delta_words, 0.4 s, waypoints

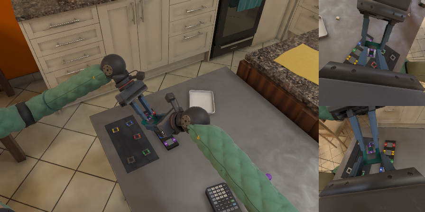R -28 692 584, -63 60 49, 62 0 79, 49. L -55 674 607, 54 72 -44, -62 -1 -79, 25. Camera 1600, -1 72 69, 100 1 0

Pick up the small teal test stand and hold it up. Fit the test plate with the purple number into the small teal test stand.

R right 0 close 6 L right 8 down 7 near 9 tipaway 4 cw 1 tipright 2 close 2
